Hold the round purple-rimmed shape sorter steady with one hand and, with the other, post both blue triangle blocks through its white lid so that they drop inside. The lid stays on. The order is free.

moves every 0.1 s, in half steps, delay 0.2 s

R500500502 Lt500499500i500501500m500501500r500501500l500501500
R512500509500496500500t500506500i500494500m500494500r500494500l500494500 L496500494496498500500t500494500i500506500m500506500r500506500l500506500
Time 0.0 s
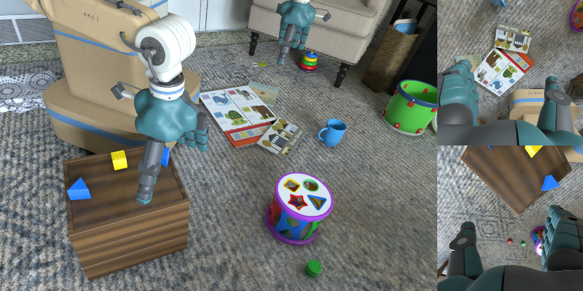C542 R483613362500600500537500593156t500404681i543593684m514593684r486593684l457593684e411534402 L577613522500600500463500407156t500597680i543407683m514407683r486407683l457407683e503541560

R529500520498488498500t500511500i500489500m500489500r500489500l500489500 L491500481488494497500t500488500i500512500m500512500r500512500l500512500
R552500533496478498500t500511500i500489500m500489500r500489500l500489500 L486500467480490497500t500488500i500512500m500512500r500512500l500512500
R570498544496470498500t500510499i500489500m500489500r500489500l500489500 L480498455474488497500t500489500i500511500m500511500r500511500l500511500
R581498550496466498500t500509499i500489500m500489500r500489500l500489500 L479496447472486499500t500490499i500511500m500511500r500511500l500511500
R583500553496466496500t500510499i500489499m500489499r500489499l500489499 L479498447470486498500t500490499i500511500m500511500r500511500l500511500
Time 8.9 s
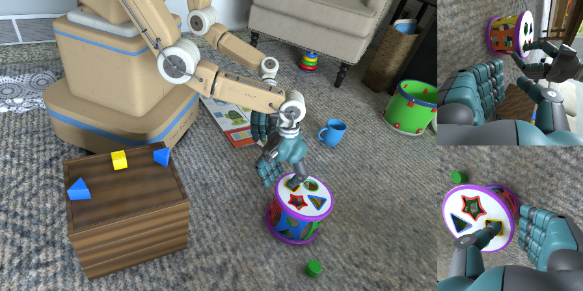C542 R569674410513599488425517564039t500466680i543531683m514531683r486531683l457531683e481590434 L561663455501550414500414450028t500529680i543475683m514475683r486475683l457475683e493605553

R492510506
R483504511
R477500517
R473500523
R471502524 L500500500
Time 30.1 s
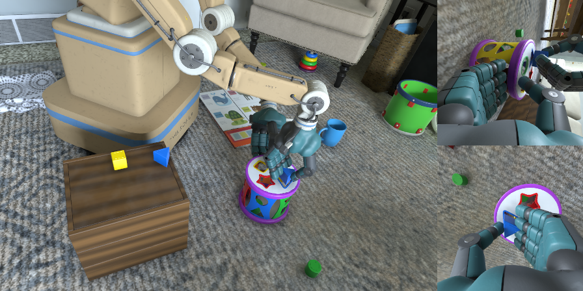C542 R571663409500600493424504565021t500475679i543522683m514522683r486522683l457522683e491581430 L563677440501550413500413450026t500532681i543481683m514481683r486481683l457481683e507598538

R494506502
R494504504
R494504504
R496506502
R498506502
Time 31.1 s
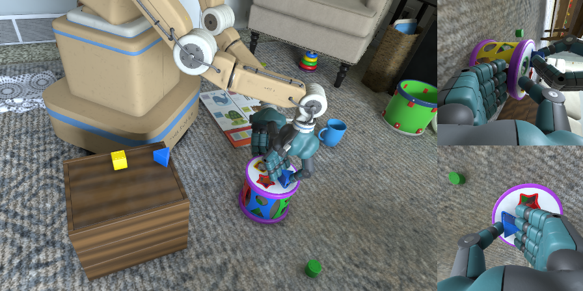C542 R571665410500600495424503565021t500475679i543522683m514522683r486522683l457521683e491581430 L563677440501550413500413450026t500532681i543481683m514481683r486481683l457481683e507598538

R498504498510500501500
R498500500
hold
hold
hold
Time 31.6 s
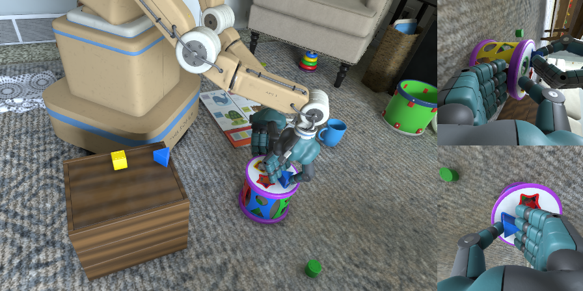C542 R571666409500600503424498565021t500475679i543521683m514521683r486522683l457521683e493578427 L563677440501550413500413450026t500532681i543481683m514481683r486481683l457481683e507598538

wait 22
R500504500502500502500
R500506498506500506500t500511497i500495499m500493498r500493498l500495499
Rt500504499i500498499m500498499r500498499l500498499
Rt500499500i500501500m500501500r500501500l500501500
Rt500499500i500501500m500501500r500501500l500501500
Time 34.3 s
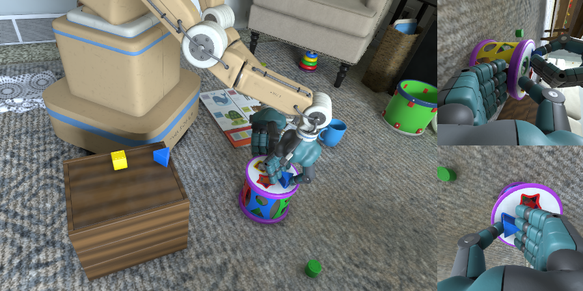C542 R571667409497600506424494565021t500474680i543522683m514522683r486522683l457522683e497574426 L563677440501550413500413450026t500532681i543481683m514481683r486481683l457481683e507598538

Rt500498500i500502500m500502500r500502500l500502500
Rt500498500i500503500m500503500r500503500l500503500
Rt500494500i500506500m500507500r500507500l500506500
Rt500491500i500508500m500510500r500510500l500508500
Rm500509500r500509500
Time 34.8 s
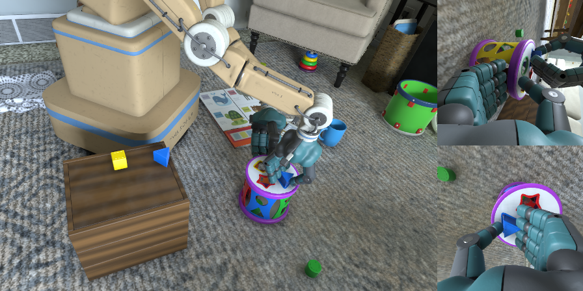C542 R571667409497600506424494565028t500471680i543525683m514525683r486525683l457525683e498572426 L563677440501550413500413450026t500532681i543481683m514481683r486481683l457481683e507598538

Rt500495500m500505500r500505500
hold
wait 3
R496498504
Rl500500501
Ri500500501
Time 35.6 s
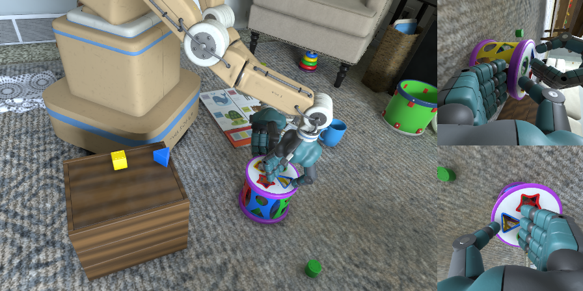C542 R571667409497600506424494565043t500464680i543533683m514533683r486533683l457533683e498572426 L563677440501550413500413450026t500532681i543481683m514481683r486481683l457481683e507598538

hold
R496498502
hold
hold
hold
hold
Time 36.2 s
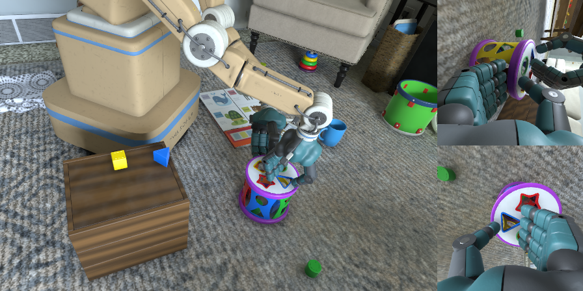C542 R571667409497600506424494565044t500464680i543533683m514533683r486533683l457533683e498573426 L563677440501550413500413450026t500532681i543481683m514481683r486481683l457481683e507598538

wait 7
R488480499502508500500t500498500i500501500m500501500r500501500l500501500
R478458499504516498500
R462442496504524498500
R450438497506530498500i500501500m500501500r500501500l500501500
R438438497508534500500
R426440496510534503500
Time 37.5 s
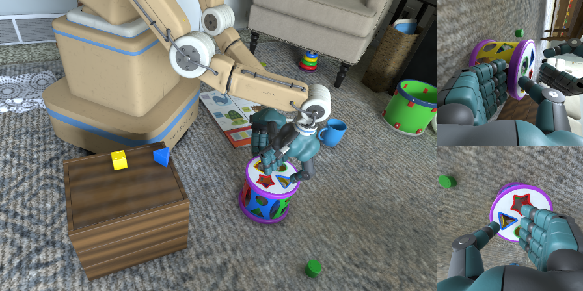C542 R567659409499600508431494572046t500463680i543534683m514534683r486534683l457534683e488582424 L563677440501549413500413450026t500532681i543481683m514481683r486481683l457481683e507598538

R418444496510536503500
R414452493508536504500
R410458493506536506500
R406462493506536506500
R404468495506538506500
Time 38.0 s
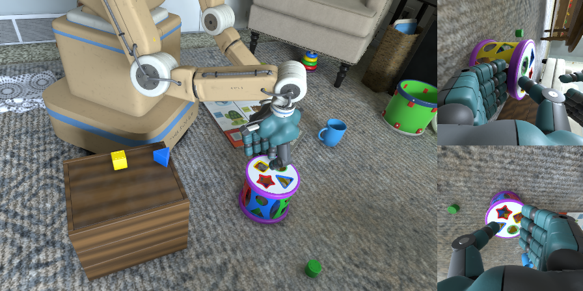C542 R548643407503599513458489590047t500462680i543535683m514535683r486535683l457535683e466593416 L563677440501550413499413450026t500532681i543481683m514481683r486481683l457481683e507598538

R402472495504538506500
R402476495502536508500
R402480495500536508500
R400486495498536508500
R400490495498536508500
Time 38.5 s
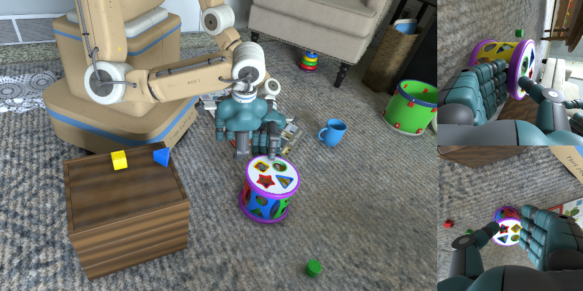C542 R523634406505599514491486599047t500462680i543535683m514535683r486535683l457535683e441595407 L563677440501550413499413450026t500532681i543481683m514481683r486481683l457481683e507598538

R402492495496536508500
R402496495494536508500
R402500497494536508500
R404504497494534508500
R414508497494530508500
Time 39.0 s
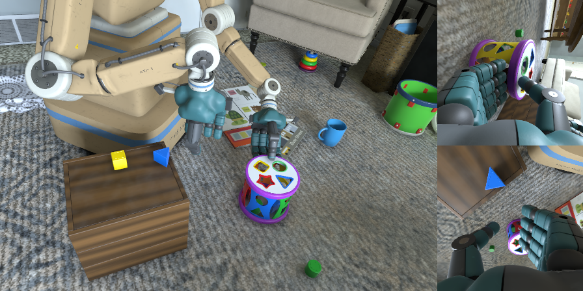C542 R499631405504600509522490597047t500462680i543535683m514535683r486535683l457535683e415589398 L563677440501550413499413450026t500532681i543481683m514481683r486481683l457481683e508598538

R428510496494526506500
R448510497494520504500
R462508500496514502500
R480506501
R492502500498502502500
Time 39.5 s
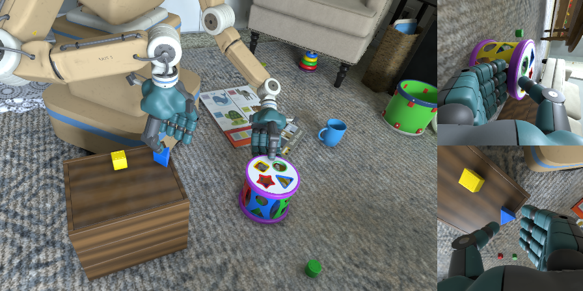C542 R476633403500600501550499586047t500462680i543535683m514535683r486535683l457535683e394578394 L563677440501550413499413450026t500532681i543481683m514481683r486481683l457481683e508598538

hold
hold
hold
hold
R500502502
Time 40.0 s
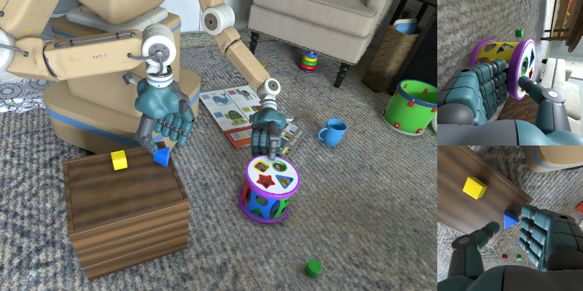C542 R473633403500600500553501585047t500462680i543535683m514535683r486535683l457535683e392577395 L563677440501550413499413450026t500532681i543481683m514481683r486481683l457481683e508598538

R500504502
hold
R500502500
R500502500
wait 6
R502512500
R504522498
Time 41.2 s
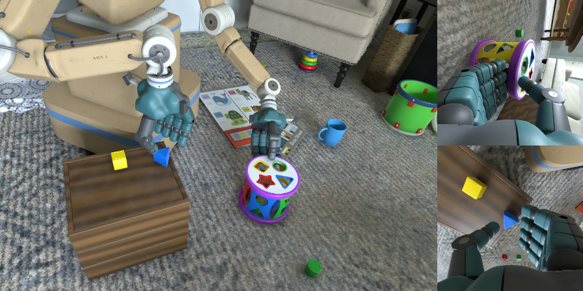C542 R473634403500600500553501585047t500462680i543535683m514535683r486535683l457535683e392578395 L563677440501550413499413450026t500532681i543481683m514481683r486481683l457481683e508598538

R504530500
R502534502500500498500
R500532502
R498528500
R500520500
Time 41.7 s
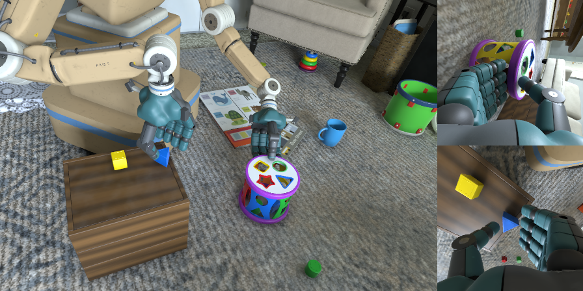C542 R474640403500600500553500585047t500462680i543535683m514535683r486535683l457535683e392583401 L563677440501550413499413450026t500532681i543481683m514481683r486481683l457481683e508598538

R500514500500500500500t500502500i500497500m500497500r500497500l500497500
R498508496t500504500i500495500m500495500r500495500l500495500
R494504494
Rt500504500i500496500m500496500r500496500l500496500
Rt500501500i500499500m500499500r500499500l500499500
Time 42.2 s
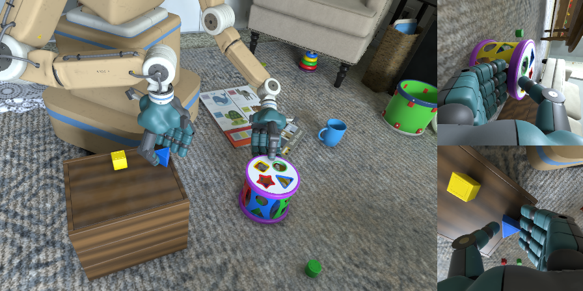C542 R474644403500600500553500585045t500462680i543533683m514533683r486533683l457533683e392585405 L563677440501550413499413450026t500532681i543481683m514481683r486481683l457481683e508598538

R500500500t500508498i500497499m500497499r500497499l500497499
Rt500504500i500496500m500496500r500496500l500496500
Rt500509500i500496500m500496500r500496500l500496500
Rt500504501i500496501m500496501r500496501l500496501
Ri500496500m500496500r500496500l500496500
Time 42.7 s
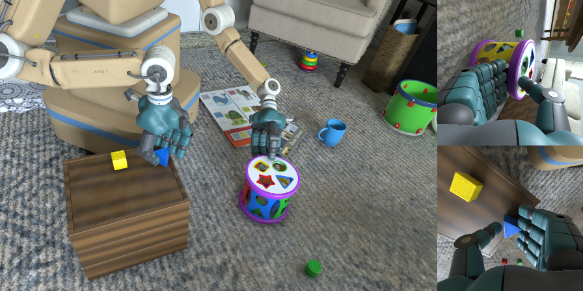C542 R473644402500600500553500585035t500468680i543529683m514529683r486529683l457529683e391584403 L563677440501550413499413450026t500532681i543481683m514481683r486481683l457481683e508598538

Rt500498500i500495500m500495500r500499500l500495500
Rt500504499i500499499m500499499r500499499l500499499
Rt500512496i500496499m500497499r500497499l500496499
Rt500520493i500493498m500494498r500494498l500493498
R498490502t500520493i500492498m500493498r500493498l500492498
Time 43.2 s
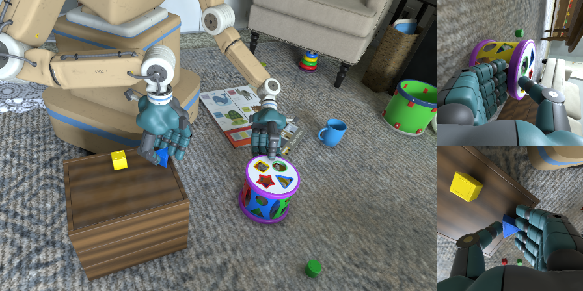C542 R473644402500600500553500585026t500471680i543523683m514523683r486523683l457523683e391584403 L563677440501550413499413450026t500532681i543481683m514481683r486481683l457481683e508598538

R498472502m500492497r500492497
R500456500i500492497m500491497r500491497l500492497
R500448500
R500458500
R500480500
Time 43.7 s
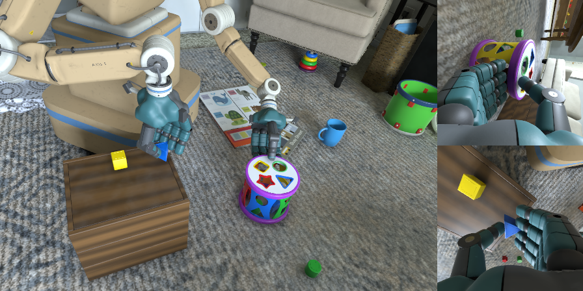C542 R473637402500600500553500585021t500476679i543523683m514523683r486523683l457523683e391580398 L563677440501550413499413450026t500532681i543481683m514481683r486481683l457481683e508598538

hold
hold
hold
hold
hold
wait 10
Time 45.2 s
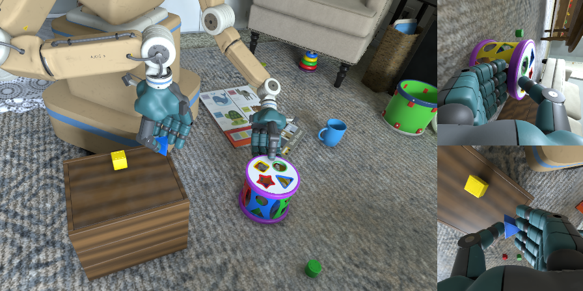C542 R473633402500600500553500585021t500476679i543523683m514523683r486523683l457523683e392574392 L563677440501550413499413450026t500532681i543481683m514481683r486481683l457481683e508598538

hold
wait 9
R520498503502492498500
R546496504504482496500
R570494506506472496500
R586494507506466496500
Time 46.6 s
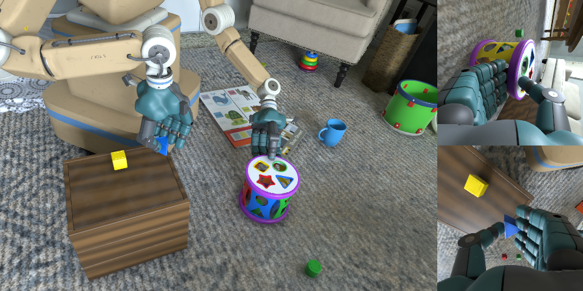C542 R474633402500600500552500585021t500476679i543523683m514523683r486523683l457523683e393575392 L563677440501550413499413450026t500532681i543481683m514481683r486481683l457481683e508598538

R594496509504464494500
R596500509504464494500
R596504509502464492500
R596506509502464492500
R596508509500466494500
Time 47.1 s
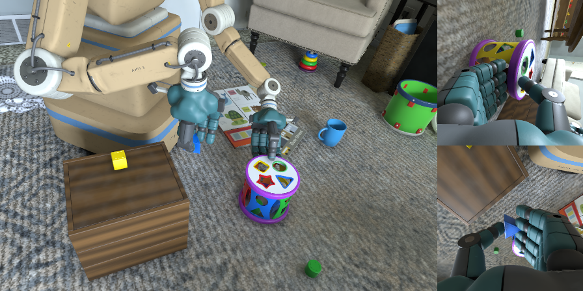C542 R497632403503600507523492597021t500476679i543523683m514523683r486523683l457523683e416589398 L563677440501550413499413450026t500532681i543481683m514481683r486481683l457481683e508598538

R596510507498466494500
R594516509496464494500
R594518509494464494500
R594522509492464494500
R592526509490464495500
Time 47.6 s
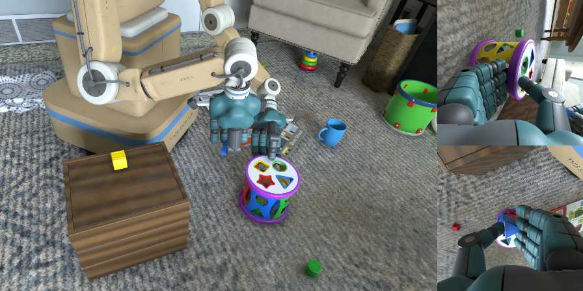C542 R523635405505599510489490599021t500476679i543523683m514523683r486523683l457523683e442596409 L563677440501550413500413450025t500532681i543481683m514481683r486481683l457481683e507598538

R590530509490464495500
R588532509490466495500
R586538509488466497500
R582544508486466499500
R576552508486466499500
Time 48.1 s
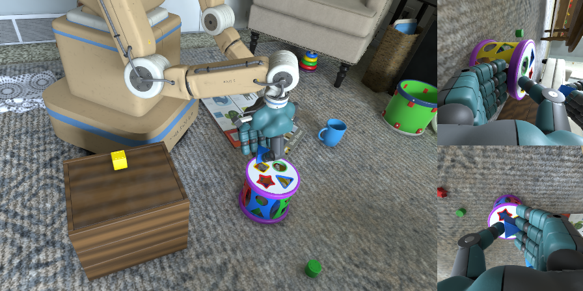C542 R548642407504600506456496590021t500476679i543523683m514523683r486523683l457523683e466594419 L563677440501550413500413450025t500532681i543481683m514481683r486481683l457481683e507598538

R568556506486468499500
R554554505486472499500
R540548502488476499500
R526538501492482500500
R516528499494490498500
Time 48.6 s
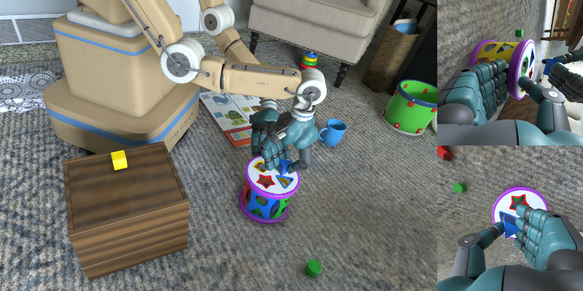C542 R566654409501600497432503574021t500476679i543523683m514523683r486523683l457523683e485585428 L563677440501550413500413450025t500532681i543481683m514481683r486481683l457481683e507598538

R506516498496496498500
hold
hold
hold
hold
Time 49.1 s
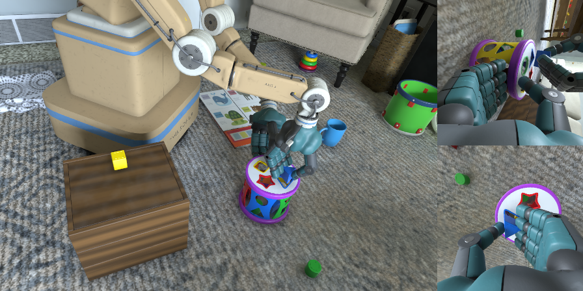C542 R572661409501600492424506564021t500476679i543523683m514523683r486523683l457523683e491582431 L563677440501550413500413450025t500532681i543481683m514481683r486481683l457481683e507598538

hold
R496500500
hold
hold
hold
R498498500
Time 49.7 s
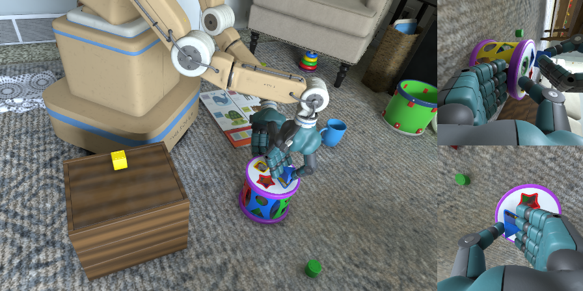C542 R571661409501600492424506565021t500476679i543523683m514523683r486523683l457523683e490582430 L563677440501550413500413450025t500532681i543481683m514481683r486481683l457481683e507598538

hold
R498500500
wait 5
R500504502498500500500
R500510502494500500500
R500512502
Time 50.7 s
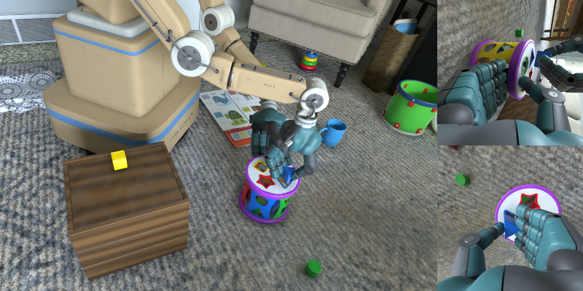C542 R571661409501600492424506565021t500476679i543523683m514523683r486523683l457523683e490582430 L563677440501550413500413450025t500532681i543481683m514481683r486481683l457481683e507598538

R498512502
R496508500t500516495m500490497r500490497
R494508500
R494506502
R494504504
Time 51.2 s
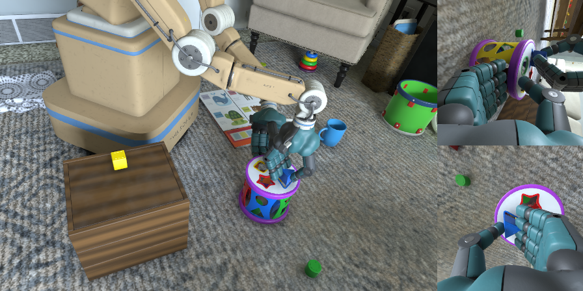C542 R571664409501599490424508565021t500476679i543523683m514523683r486523683l457523683e490582432 L563677440501550413500413450025t500532681i543481683m514481683r486481683l457481683e507598538

R494504504
R496506502
R498506502
R500502504
R500502502504500500500
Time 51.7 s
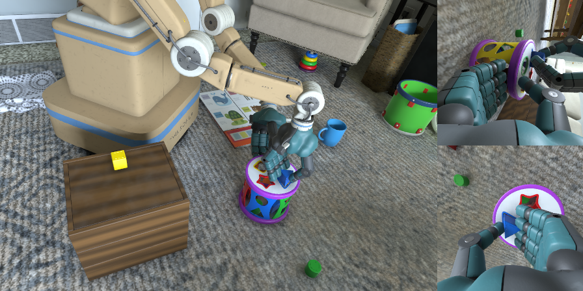C542 R571665410502599490424508565021t500476679i543523683m514523683r486523683l457522683e490583432 L563677440501550413500413450025t500532681i543481683m514481683r486481683l457481683e507598538

R500502498510500501500
R500504496514498501500
R500504494516498501500
hold
hold
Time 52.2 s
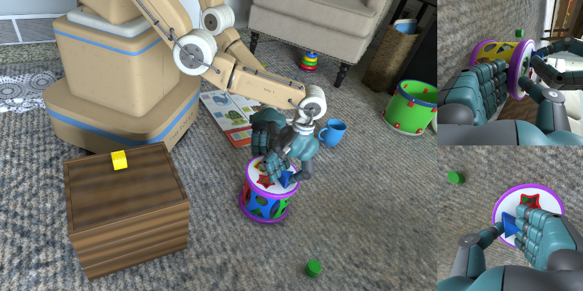C542 R571666409501600497424503564021t500476679i543523683m514523683r486523683l457522683e491581430 L563677440501550413500413450025t500532681i543481683m514481683r486481683l457481683e507598538

hold
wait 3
R498498502
hold
hold
hold
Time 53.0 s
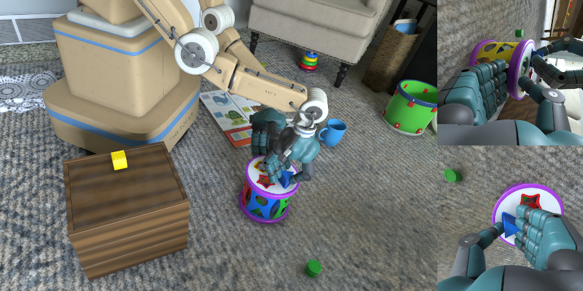C542 R571666409501600500424501564021t500476679i543523683m514523683r486523683l457522683e492579428 L563677440501550413500413450025t500532681i543481683m514481683r486481683l457481683e507598538

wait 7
R500504500504500502500
R500506500506500504500t500512496i500494498m500493497r500493497l500494498
R500502500504500504500t500504499i500498499m500498499r500498499l500498499
Rt500499500i500501500m500501500r500501500l500501500
Rt500499500i500501500m500501500r500501500l500501500
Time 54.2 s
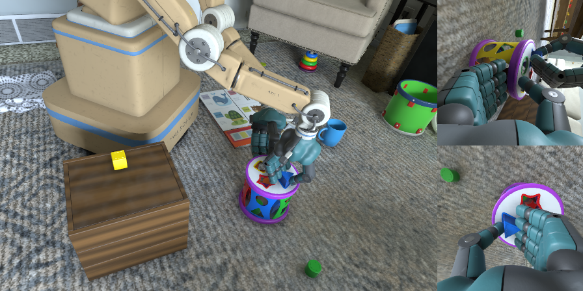C542 R571667409499600502424497565021t500476679i543523683m514523683r486523683l457523683e495576427 L563677440501550413500413450025t500532681i543481683m514481683r486481683l457481683e507598538

Rt500498500i500502500m500502500r500502500l500502500
Rt500498500i500503500m500503500r500503500l500503500
Rt500494500i500506500m500506500r500506500l500506500
Rt500490500i500507500m500509500r500509500l500507500
Rm500508500r500508500
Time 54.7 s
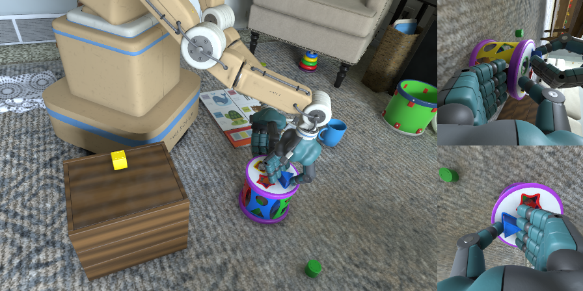C542 R571667409498600503424497565027t500473680i543525683m514525683r486525683l457525683e496575427 L563677440501550413500413450025t500532681i543481683m514481683r486481683l457481683e507598538

Rt500494500i500504500m500504500r500504500l500504500
hold
hold
hold
Rt500500501
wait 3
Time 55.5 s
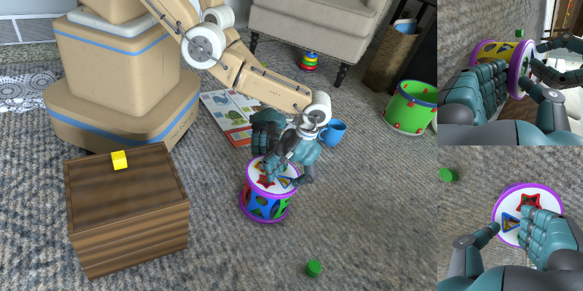C542 R571667409498600503424497565044t500464680i543533683m514533683r486533683l457533683e496575427 L563677440501550413500413450025t500532681i543481683m514481683r486481683l457481683e507598538

L498498500t500496499
L498492504t500501500i500501500m500501500r500501500l500501500
L497484514i500499500m500499500r500499500l500499500
R496496502t500502500i500498500m500498500r500498500l500498500 L497476526t500503500i500498500m500498500r500498500l500498500
R485490509496500498500t500503499i500499500m500499500r500499500l500499500 L496470540t500504500i500497500m500497500r500497500l500497500
R473482519494500496500t500502499i500499500m500499500r500499500l500499500 L495468548t500507500i500489500m500489500r500489500l500489500
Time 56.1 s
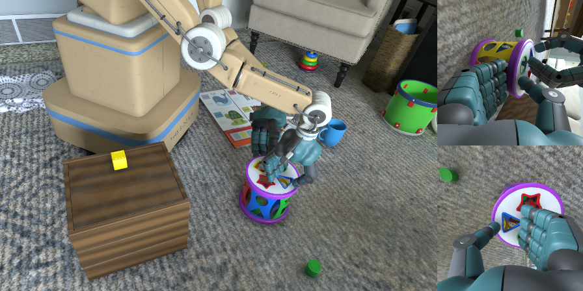C542 R572667409498600503424497565043t500464681i543533683m514533683r486533683l457533683e496575427 L563675442501550413500413450026t500532681i543480683m514480683r486480683l457480683e505599540

R458484534494498492500t500504499i500499500m500499500r500499500l500499500 L495466550t500511500i500484500m500484500r500484500l500484500
R448490543493498490500t500500501 L495464548t500515500i500483500m500483500r500483500l500483500
R435498549490498491500t500502500 L496468546t500518500i500481500m500481500r500481500l500481500
R431502554490498491500t500499500 L496472540t500513500
R431506554491500489500t500499500 L496478532t500507500i500491500m500491500r500491500l500491500
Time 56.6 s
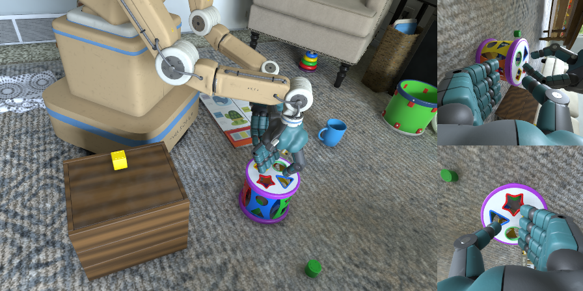C542 R562663416505600497423506564039t500466680i543531683m514531683r486531683l457531683e480590432 L562665454501551414500414449054t500543681i543463684m514463684r486463684l457463684e495605551

R439508547492500492500 L497484524t500502500
R454508536494500494500 L499490516
R469508526496500496500
R479508517496500498500
hold
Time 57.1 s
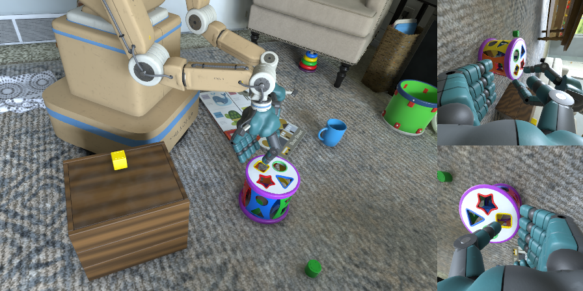C542 R547664427513599490424517563039t500466680i543531683m514531683r486531683l457531683e459603449 L561660461501550413500413450074t500552681i543452684m514452684r486452684l457452684e491606558

R496504502
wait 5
R500502500
hold
hold
L498500500
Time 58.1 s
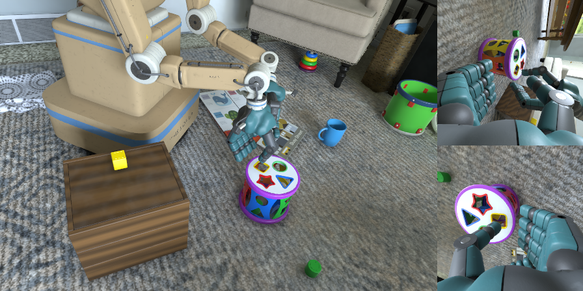C542 R546665429514598488424518562039t500466680i543531683m514531683r486531683l457531683e455604453 L561660461501550413500413450074t500552681i543452684m514452684r486452684l457452684e491606558

R500502500
R500510500
R502522500
R502534500502498500500
R500538500
R498536500
R498530500
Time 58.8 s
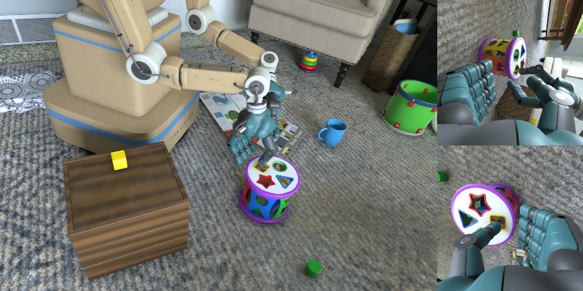C542 R546668429513598489424518562039t500466680i543531683m514531683r486531683l457531683e456604452 L561660461501550413500413450074t500552681i543452684m514452684r486452684l457452684e491606558

R498522500
R500516500
R504508496
R508504492
R515502489
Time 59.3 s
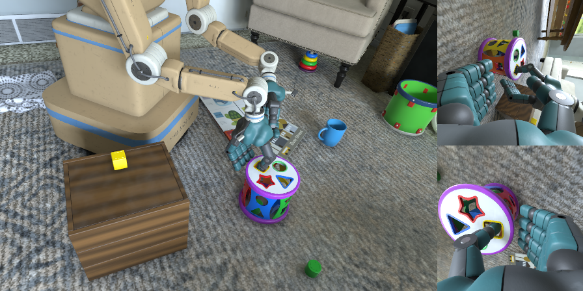C542 R546676429513599489423517562039t500466680i543531683m514531683r486531683l457531683e456604451 L561660461501550413500413450074t500552681i543452684m514452684r486452684l457452684e491606558

R521500485
R525500481
R525500477
R527500475
R529500478
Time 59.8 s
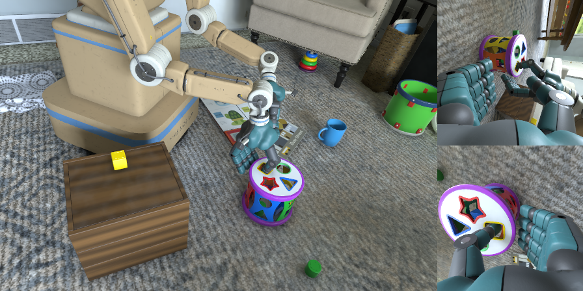C542 R550677426513599489423517562039t500466680i543531683m514531683r486531683l457531683e461602447 L561660461501550413500413450074t500552681i543452684m514452684r486452684l457452684e491606558

R529500476
R529500478
R527500475
R527500475
R527500477t500498500
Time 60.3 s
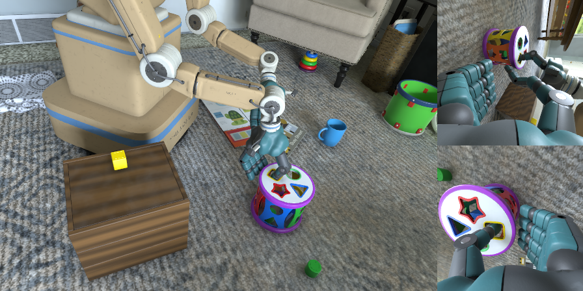C542 R557677420513599490423517562039t500466680i543531683m514531683r486531683l457531683e469598441 L561660461501550413500413450074t500552681i543452684m514452684r486452684l457452684e491606558

R529500478t500498500
R529500478t500498500
R527500477t500498501
R523500479
R517500485
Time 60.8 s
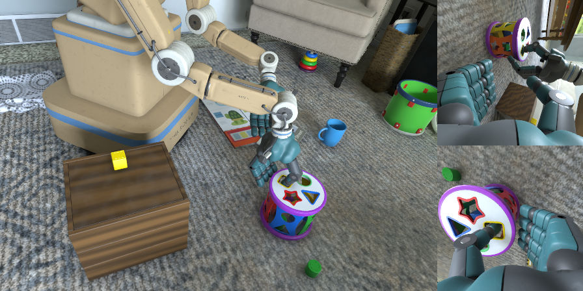C542 R566677413513599490423517562040t500466680i543531683m514531683r486531683l457531683e478593435 L561660461501550413500413450074t500552681i543452684m514452684r486452684l457452684e491606558

R508500492t500499501
hold
hold
R500500500
hold
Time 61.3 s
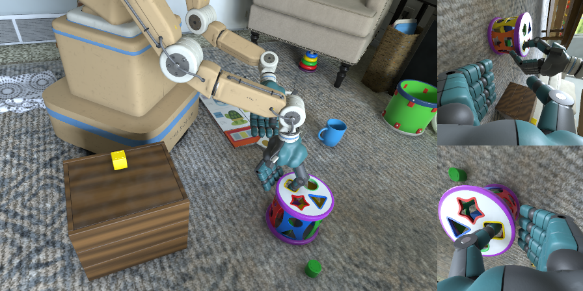C542 R570677409514599489423517562040t500465681i543531683m514531683r486531683l457531683e483589433 L561660461501550413500413450074t500552681i543452684m514452684r486452684l457452684e491606558

R498494502t500499500
R496484502
R496472504t500500499
R498460502
R496446504
R490436507t500498500i500503500m500503500r500503500l500503500
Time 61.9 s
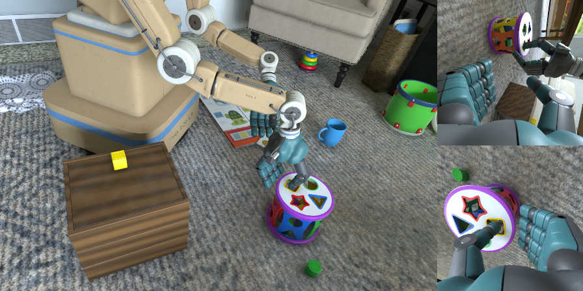C542 R569672410514598489423517562040t500465681i543531683m514531683r486531683l457531683e481590433 L561660461501550413500413450074t500552681i543452684m514452684r486452684l457452684e491606558

R477434517t500492500i500508500m500508500r500508500l500508500
R464434528t500487500i500514500m500514500r500514500l500514500
R454442540t500482500i500517500m500517500r500517500l500517500
R446452545t500480500i500518500m500518500r500518500l500518500
R446468543t500480500i500517500m500517500r500517500l500517500
